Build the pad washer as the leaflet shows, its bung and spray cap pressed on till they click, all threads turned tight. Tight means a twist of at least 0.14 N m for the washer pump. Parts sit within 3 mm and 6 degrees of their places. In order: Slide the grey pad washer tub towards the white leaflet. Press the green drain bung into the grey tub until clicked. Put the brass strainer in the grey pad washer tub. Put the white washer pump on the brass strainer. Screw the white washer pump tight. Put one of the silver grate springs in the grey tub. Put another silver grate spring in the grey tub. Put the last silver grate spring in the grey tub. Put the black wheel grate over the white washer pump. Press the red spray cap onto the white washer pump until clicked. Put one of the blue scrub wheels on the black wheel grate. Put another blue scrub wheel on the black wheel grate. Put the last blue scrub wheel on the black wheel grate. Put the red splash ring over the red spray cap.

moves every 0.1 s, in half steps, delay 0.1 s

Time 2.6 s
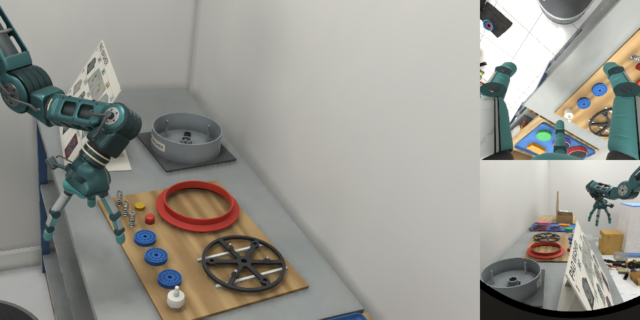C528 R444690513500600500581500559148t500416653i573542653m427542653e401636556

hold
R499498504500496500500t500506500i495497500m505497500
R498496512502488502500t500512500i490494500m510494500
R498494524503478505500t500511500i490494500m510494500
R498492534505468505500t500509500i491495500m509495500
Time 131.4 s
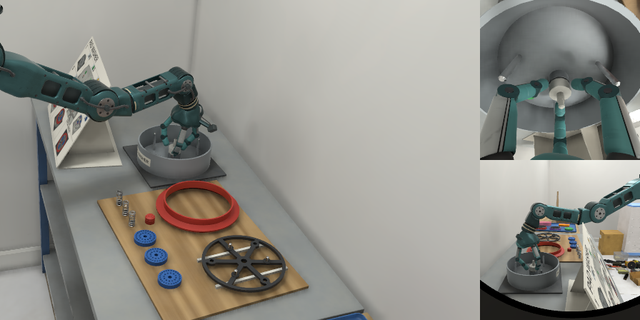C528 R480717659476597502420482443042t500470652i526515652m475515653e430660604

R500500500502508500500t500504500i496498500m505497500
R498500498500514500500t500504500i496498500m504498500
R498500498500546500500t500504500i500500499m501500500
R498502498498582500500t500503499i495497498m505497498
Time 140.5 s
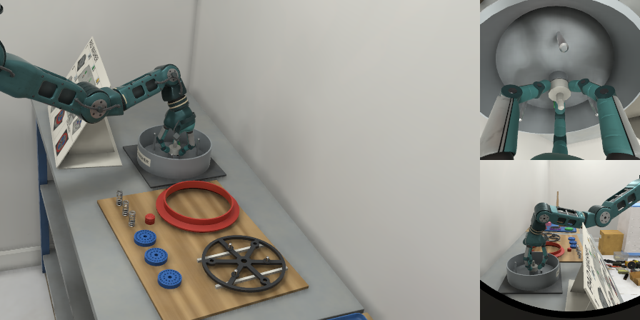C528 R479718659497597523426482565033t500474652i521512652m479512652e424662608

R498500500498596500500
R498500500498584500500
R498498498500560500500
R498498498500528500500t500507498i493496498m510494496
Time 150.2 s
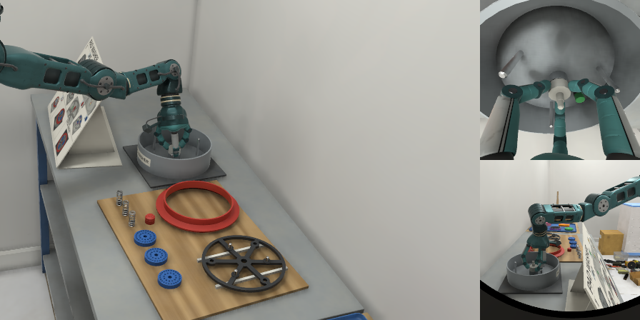C528 R479718659512597520479482596033t500474652i521512652m479512652e426650614

hold
hold
R500500500500500500500t500510496i489494495m512493494
R500500500500498500500t500503499i496498499m504497499
R500500500502496500500t500499500i501500500m499500500
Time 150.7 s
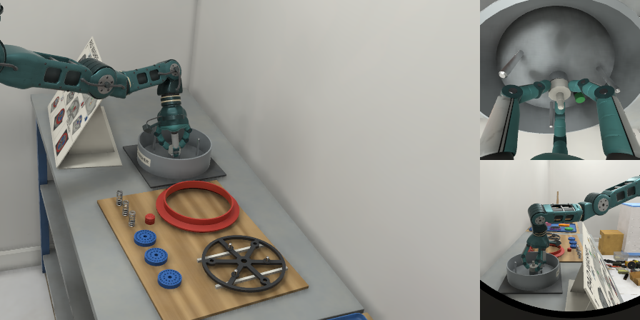C528 R479718659511597520477483596033t500474652i521512652m479512652e426650614

R500500500502490500500t500499500m499501500
R500500500500466500500t500499500i502501500m498501500
R502500500500438500500t500498500i502501500m498501500
R504500500500424500500t500498500
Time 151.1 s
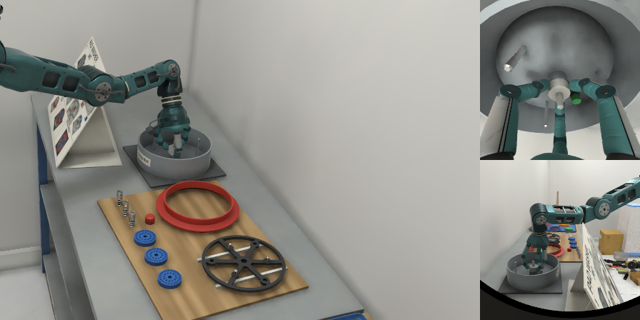C528 R479718659505597523453482586038t500471653i523513652m477513652e425657611

R504500498500424500500
R502502498500432500500i502501500m498501500
R502502500500442500500
R502500500500466500500i502501500
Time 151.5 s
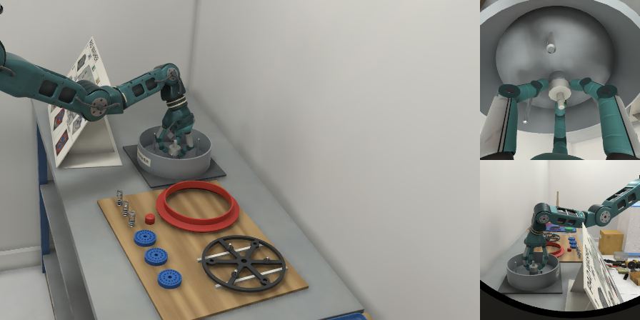C528 R480718659493597522416482551042t500470652i525514652m475514652e424663607

R500500500500488500500
hold
hold
R500500500500504500500t500503500i498499500m503499500
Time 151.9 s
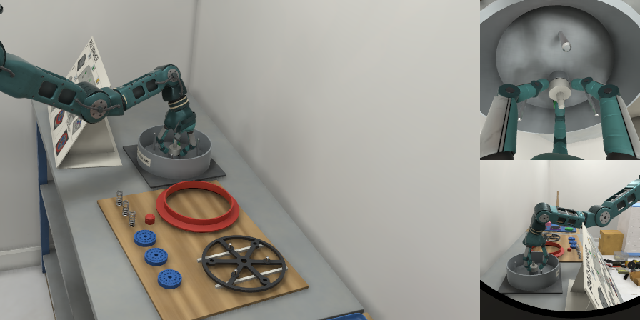C528 R480718659491597522413482547043t500470652i526515652m474515653e424664607

R500500498500506498500t500505500i496498500m504497500
R500500498500506498500t500505500
R500500500500510500500t500505500i496498500m504497500
R498500500500528502500t500499500i499499500m501500500
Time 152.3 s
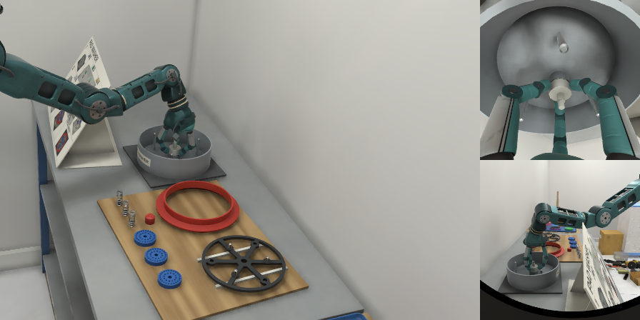C528 R480718659494597523418482554036t500474653i523513653m478513653e424664607

R498500500500548500500t500505498i494496497m506496497
R496500500500558500500t500510495i487493494m512493494
R498498500500560500500t500515494i484490492m517490491
R498498500500558500500m516491492
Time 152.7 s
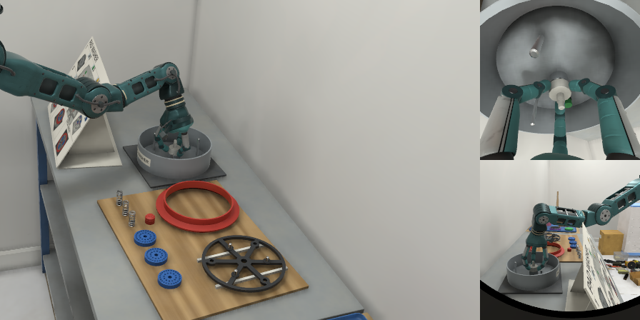C528 R479718659503597524443482580033t500475652i522512652m479512652e424660610

R498498500500558500500
R496498500500552502500
R498498500500542500500t500513495
R498498500500526500500
